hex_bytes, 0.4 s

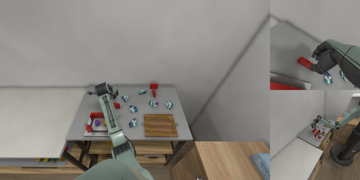R -180 674 569, -2 100 0, 16 1 99, 26, tips 20 33 148, 31 79 150, 8 79 150, -13 48 79. Base. Head 56 45. Camera 778, 0 71 71, 100 0 0

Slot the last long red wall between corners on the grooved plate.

7EC82D87A7FE7E180AC53800800800800800800800800800800800800800800800800800
